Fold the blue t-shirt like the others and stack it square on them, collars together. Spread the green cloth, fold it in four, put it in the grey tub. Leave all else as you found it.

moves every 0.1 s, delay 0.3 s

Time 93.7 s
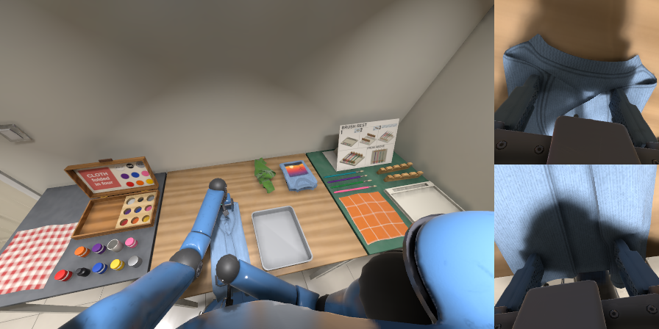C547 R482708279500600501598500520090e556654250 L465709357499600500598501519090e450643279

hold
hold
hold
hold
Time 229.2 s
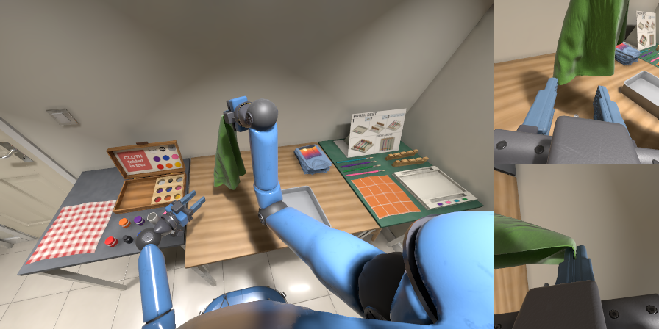C548 R480577386455544578478410538002e519626313 L446653348555514582583499444047e445655227

hold
hold
hold
hold
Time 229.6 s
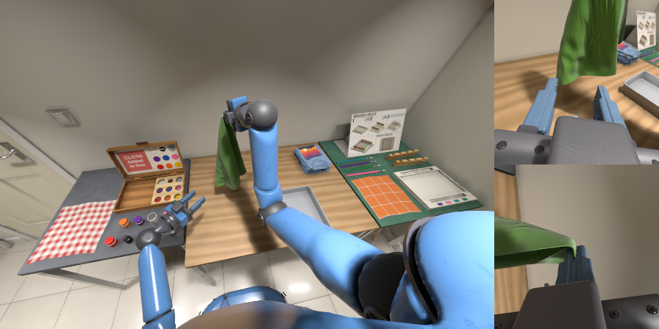C548 R480577386455544578478410538002e519626313 L446653348555514582583499444047e445655227

hold
hold
hold
hold
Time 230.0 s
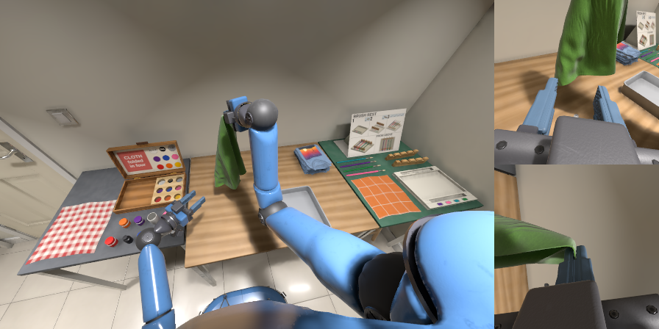C548 R480577386455544578478410538002e519626313 L446653348555514582583499444047e445655227

hold
hold
hold
hold
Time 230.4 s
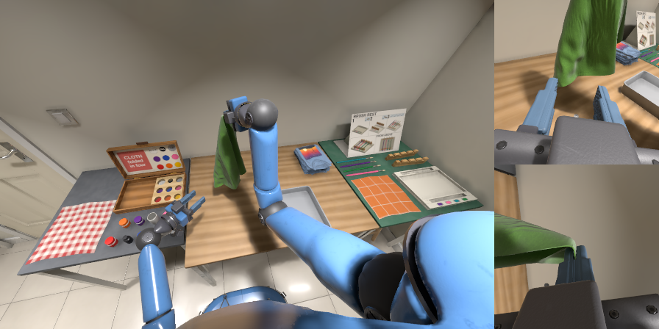C548 R480577386455544578478410538002e519626313 L446653348555514582583499444047e445655227

hold
hold
hold
hold
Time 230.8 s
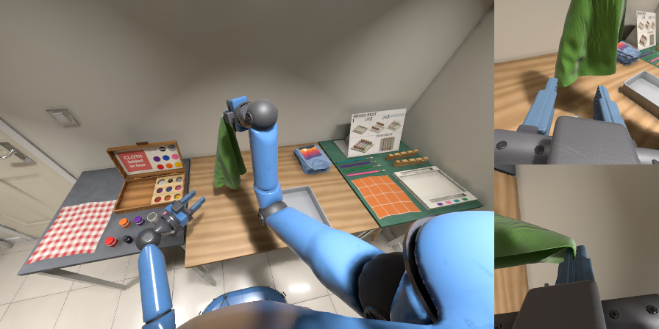C548 R480577386455544578478410538002e519626313 L446653348555514582583499444047e445655227

hold
hold
hold
hold
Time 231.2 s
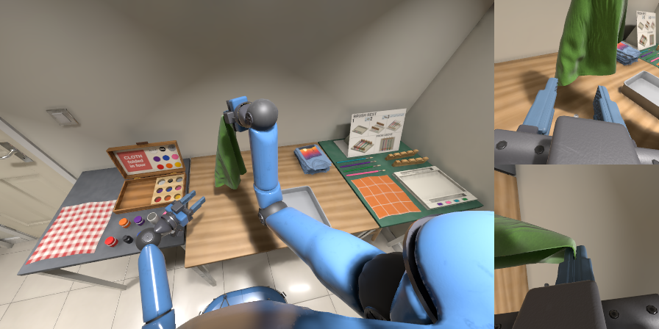C548 R480577386455544578478410538002e519626313 L446653348555514582583499444047e445655227

hold
hold
hold
hold
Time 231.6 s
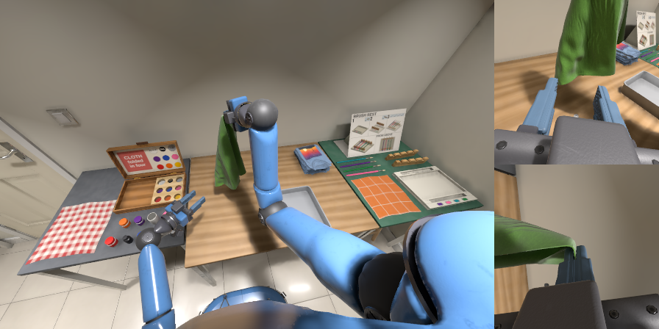C548 R480577386455544578478410538002e519626313 L446653348555514582583499444047e445655227

R500499501499501501500
R500499501498502502500 L501500500
R499500502496504504500 L501501500501499500500
R498500503494507506500 L501502501
R497499504493508508500 L501502501501499500500
R497499504492509508500 L501502501501498500500
R498500504491510509500 L502503501
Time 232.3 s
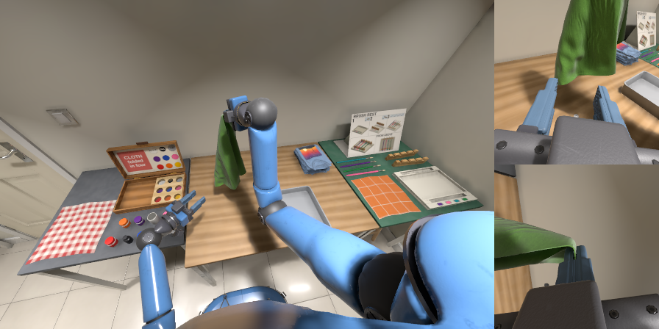C548 R480577386456545578482411542002e518625314 L446653348555513583583500445047e445655226

R498499504491510509500 L502502502501498499497
R498499504491509509500 L502502502501497499500
R498500504491509509500 L501503501
R497500504491509509500 L501503501501498500500
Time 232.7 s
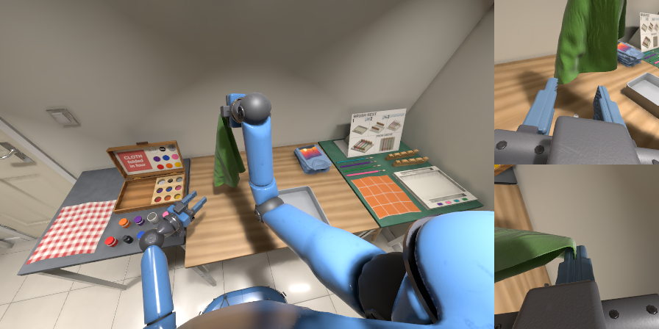C548 R479577388461549578500415553002e516622315 L447655349553512584584500446047e445654225

R497500504491510509500 L502502501501498500500
R498500504491510509500 L502502501500498500500
R498499503491509509500 L501502501501498500500
R498500503491509509500 L502502501501498499500
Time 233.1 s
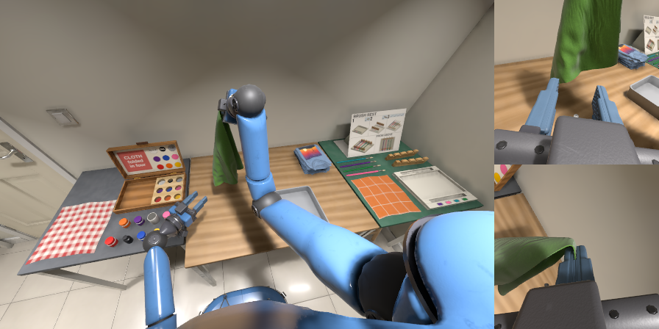C548 R478577390465555576520425563002e513618317 L447656349550511586586500450044e445654224

R498500503492510509500 L502503501501498499500
R498500503492510509500 L501503501501498500500
R498500503491509509500 L502502501
R498500502491509509500 L502502502501498500500
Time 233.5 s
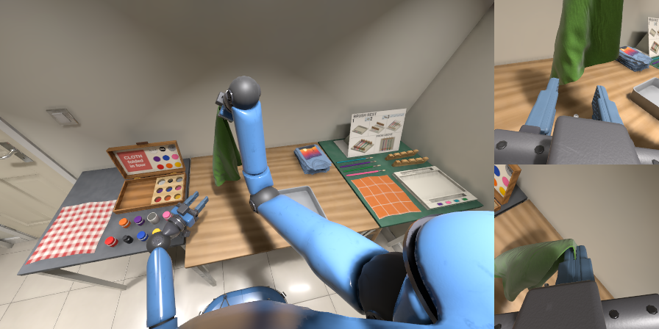C548 R477577392468560573539438568002e511614320 L448657350548509587588500452044e445654223

R498500502491510509500 L502502502
R498500502491510509500 L502503501501498499500
R498500502492509510500 L501503501501498499497
R498500502493510510500 L501502501500498500500
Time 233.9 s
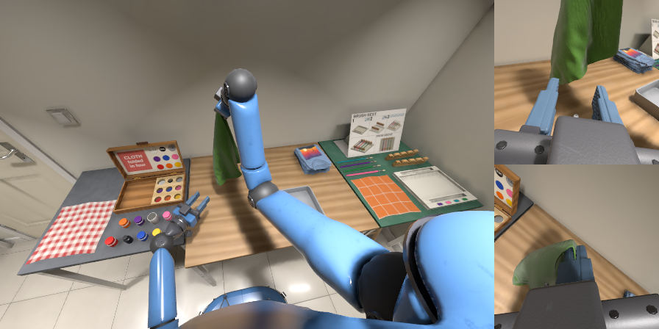C548 R476578393470565569557454568002e510611322 L449658351545508589589501455044e445654222

R499499502494512510500 L502502501500498500500
R499500502494513509500 L502502501501498500500
R498500502494512509500 L502502501501498500500
R498500502495512510500 L501502501501498499500
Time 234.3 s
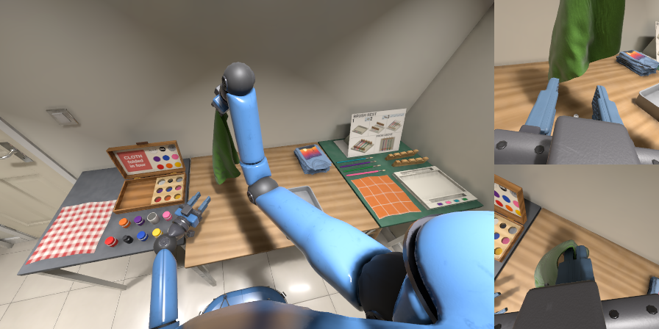C548 R475578394470569566572472563002e510608323 L450659351543507590590500457043e445654221

R498500502495513510500 L501503501501498499500
R499500502495513509500 L502503501501498500500
R499499502495513509500 L502502501501498500500
R498500502494512510500 L502502501501498500500
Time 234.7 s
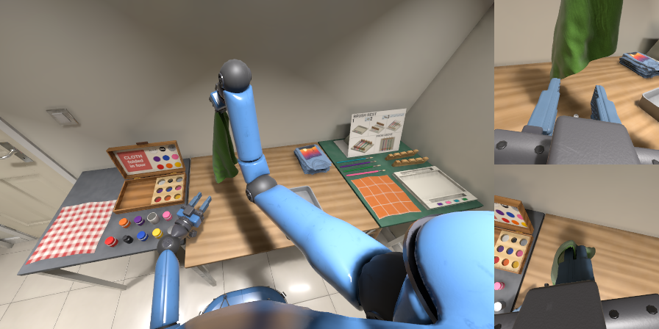C548 R474578395472571565586488549002e509606324 L450660352540506592592500460041e445654220

R498500502494512510500 L501502501
R499500502495513510500 L501502501500498500500
R499500502495513509500 L502502502501498500500
R498500501495512509500 L502503501501498499500
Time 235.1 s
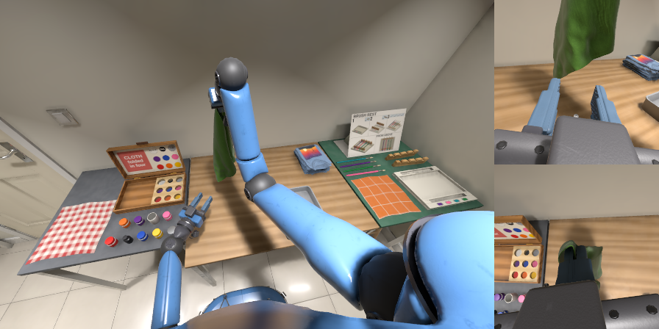C548 R473578397475572564595505532002e508605324 L451662352537504593593501463041e444654220

R498500501495512510500 L501503501501498499500
R499500501495513510500 L502502501501498500500
R499500501494513510500 L502502501501498500497
R499501501494512509500 L501503501
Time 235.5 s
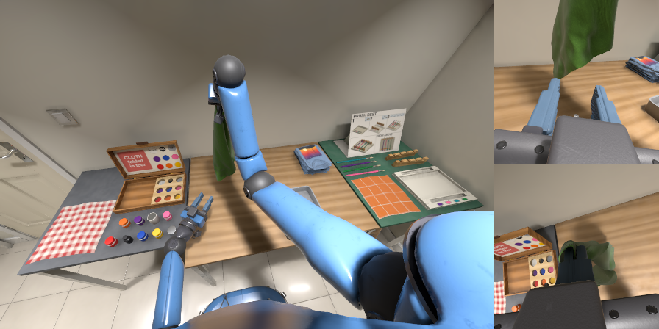C548 R473578397476574563597521512002e507603324 L452663353534503594594500466041e444654219

R499501502495512509500 L502503501500498500500
R499501501495513510500 L502502502501498499500
R499500500495512510500 L502502501501498499500
R499500500495511508500 L501502501
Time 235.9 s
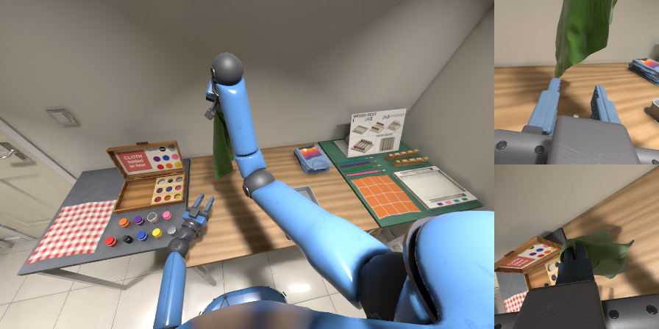C548 R472579398477576561593535491002e506602325 L452664354532502595595501468041e443654219

R499500501496510507500 L501502501501499500500
R499500500497507505500 L501501501501499500500
R500500500498504503500
hold
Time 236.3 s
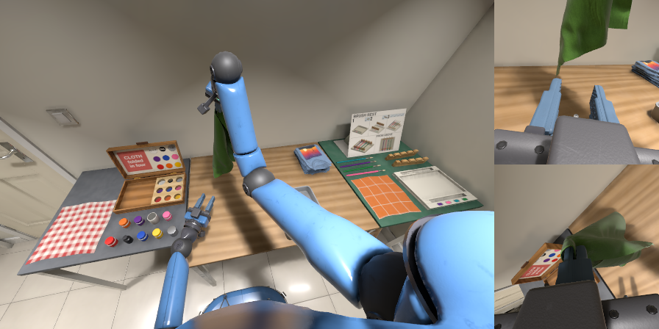C548 R471579399478577559584546471002e506600325 L453665354529501596596500471038e443654219

hold
hold
hold
hold
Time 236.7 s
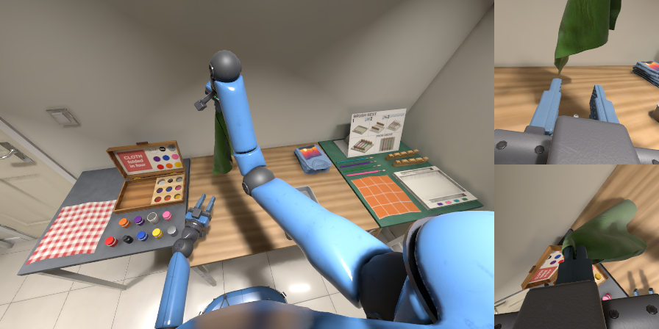C548 R471579399478578558579550463002e506600326 L453666355528500596596500472038e442654219

hold
hold
hold
hold
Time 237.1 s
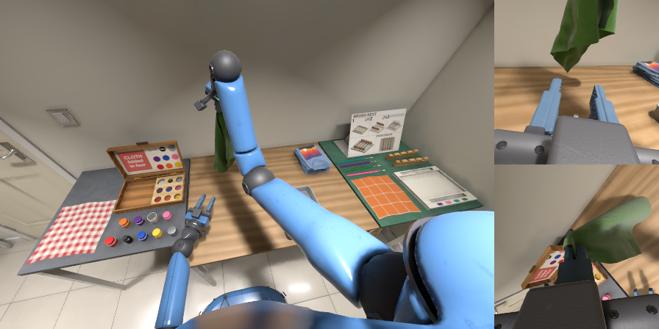C548 R471579399478578559579550464002e506600326 L453666355528500596596500472038e442654220

hold
hold
hold
hold
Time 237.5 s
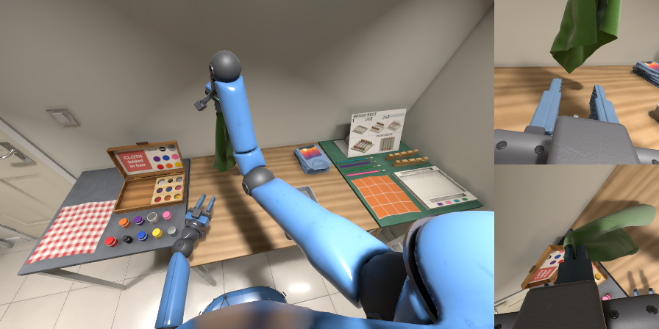C548 R471579399478578558579550464002e506600326 L453666355528500596596500472038e442654219

hold
hold
hold
hold
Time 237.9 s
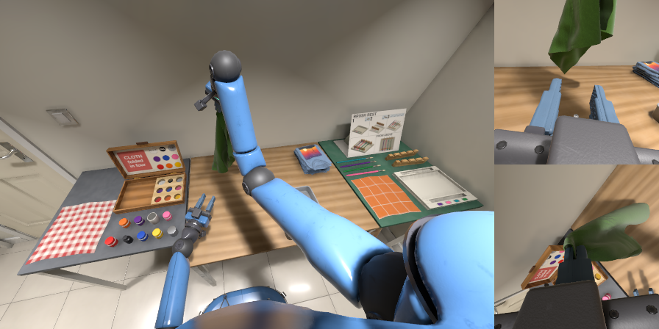C548 R471579399478578558579550464002e506600326 L453666355528500596596500472038e442654219

hold
hold
hold
hold
